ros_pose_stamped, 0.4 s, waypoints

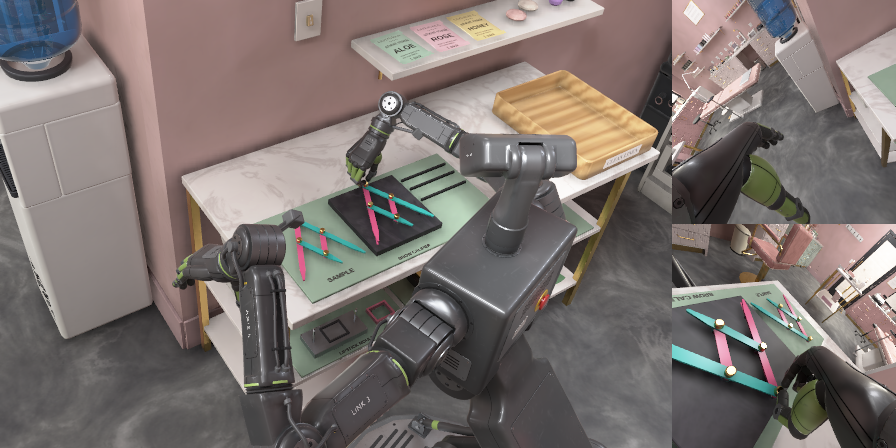R 527 -331 53, 0 0 -100, 6 100 0, 0, tips 17 36 106, 19 55 108, 6 44 74, -10 40 66, -21 39 60. L 345 373 356, 0 0 -100, -100 0 0, 96, tips 15 12 123, 21 -106 124, 4 -106 125, -13 -107 122, -28 -104 102. Base. Camera -252 913 1289, 41 -60 -69, -78 -62 7
right_pose: {position: {x: 0.5269, y: -0.3313, z: 0.0526}, orientation: {x: 0.028, y: 1.000, z: -0.001, w: 0.002}}
right_gripper: {position: 0.0000}
right_thumb: {thumb_x: 0.0175, thumb_y: 0.0359, thumb_z: 0.1065}
right_index: {index_x: 0.0186, index_y: 0.0551, index_z: 0.1083}
right_middle: {middle_x: 0.0064, middle_y: 0.0437, middle_z: 0.0738}
right_ring: {ring_x: -0.0096, ring_y: 0.0405, ring_z: 0.0657}
right_little: {little_x: -0.0209, little_y: 0.0387, little_z: 0.0596}
left_pose: {position: {x: 0.3450, y: 0.3729, z: 0.3564}, orientation: {x: 0.707, y: -0.707, z: 0.000, w: 0.001}}
left_gripper: {position: 0.0960}
left_thumb: {thumb_x: 0.0150, thumb_y: 0.0120, thumb_z: 0.1231}
left_index: {index_x: 0.0211, index_y: -0.1056, index_z: 0.1242}
left_middle: {middle_x: 0.0040, middle_y: -0.1062, middle_z: 0.1253}
left_ring: {ring_x: -0.0126, ring_y: -0.1069, ring_z: 0.1215}
left_little: {little_x: -0.0282, little_y: -0.1044, little_z: 0.1022}
base: {forward: 0.0000, left: 0.0000, turn_left: 0.000}

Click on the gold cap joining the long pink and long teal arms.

right_pose: {position: {x: 0.5262, y: -0.3308, z: 0.0476}, orientation: {x: 0.028, y: 1.000, z: -0.001, w: 0.002}}
right_thumb: {thumb_x: 0.0175, thumb_y: 0.0413, thumb_z: 0.1066}
right_index: {index_x: 0.0196, index_y: 0.0511, index_z: 0.1073}
right_middle: {middle_x: 0.0063, middle_y: 0.0434, middle_z: 0.0737}
right_ring: {ring_x: -0.0105, ring_y: 0.0405, ring_z: 0.0657}
right_little: {little_x: -0.0210, little_y: 0.0388, little_z: 0.0593}
left_pose: {position: {x: 0.3451, y: 0.3727, z: 0.3564}, orientation: {x: 0.707, y: -0.707, z: -0.001, w: 0.001}}
base: {forward: 0.0000, left: 0.0001, turn_left: 0.000}
